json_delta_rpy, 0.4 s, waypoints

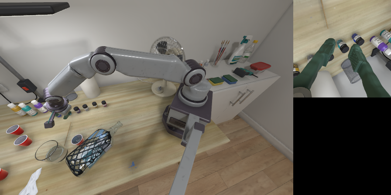R 571 334 117, 53 7 -85, 80 30 52, 26. Camera 38 388 548, 32 -62 -71, -89 -46 0

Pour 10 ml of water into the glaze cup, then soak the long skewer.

{"arm": {"position": {"x": 1.9, "y": -2.4, "z": -65.9}, "rotation": {"roll": -12.7, "pitch": -2.0, "yaw": 13.2}}}
